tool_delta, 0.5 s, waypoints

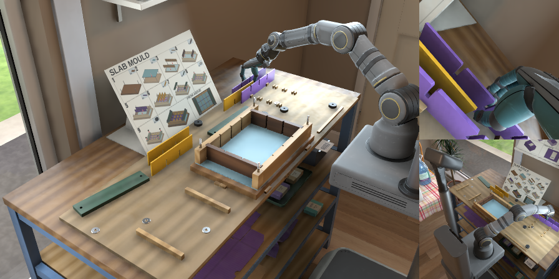R 152 840 1648, 1 100 0, -85 0 53, 16, tips 13 25 104, 18 54 105, 4 54 105. Base. Camera 879, 0 56 83, 100 1 0

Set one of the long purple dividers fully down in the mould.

R500500501500500500492t500504500i500496500m500496500 B500500500
